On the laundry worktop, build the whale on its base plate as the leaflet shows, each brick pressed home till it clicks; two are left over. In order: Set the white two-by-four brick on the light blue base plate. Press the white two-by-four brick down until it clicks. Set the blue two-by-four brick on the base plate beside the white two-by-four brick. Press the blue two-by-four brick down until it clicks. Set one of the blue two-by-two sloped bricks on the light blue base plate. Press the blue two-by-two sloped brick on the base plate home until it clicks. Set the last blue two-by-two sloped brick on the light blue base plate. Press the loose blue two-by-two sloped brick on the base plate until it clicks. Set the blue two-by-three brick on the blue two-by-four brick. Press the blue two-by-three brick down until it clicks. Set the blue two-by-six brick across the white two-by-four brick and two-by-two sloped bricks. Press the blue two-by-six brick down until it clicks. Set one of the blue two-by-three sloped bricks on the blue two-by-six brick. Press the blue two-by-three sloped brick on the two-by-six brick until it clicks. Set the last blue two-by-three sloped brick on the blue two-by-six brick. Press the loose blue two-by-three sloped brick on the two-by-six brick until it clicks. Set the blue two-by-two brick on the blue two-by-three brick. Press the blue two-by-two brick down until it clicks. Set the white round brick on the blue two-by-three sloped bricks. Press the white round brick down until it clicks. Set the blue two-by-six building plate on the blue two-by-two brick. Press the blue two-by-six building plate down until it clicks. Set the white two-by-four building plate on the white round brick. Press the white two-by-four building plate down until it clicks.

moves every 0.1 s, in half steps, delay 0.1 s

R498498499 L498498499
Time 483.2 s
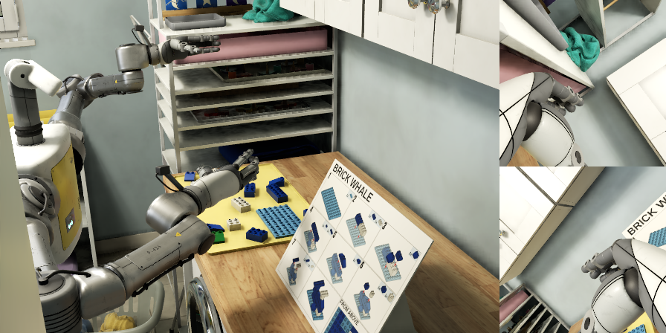C521 R480632601503501600598480497104t509490633i525612635m507613635r489613631e410647479 L464589737592496462462500407104t509510633i525388635m507387635r489387631e349634781

B500496502
B501486507
B501473514
B502461520
L497494486 B503450525
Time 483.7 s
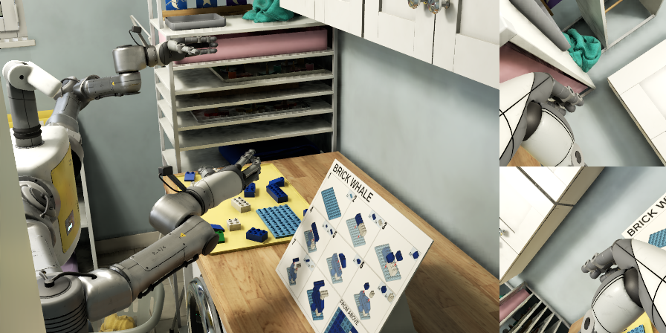C521 R481632598500501600598480500104t509490633i525612635m507613635r489613631e413647475 L462590734593496465465500406104t509510633i525388635m507387635r489387631e346634775

R498500492 B503442529
B504438532
B504437533
B504439532
B503444529
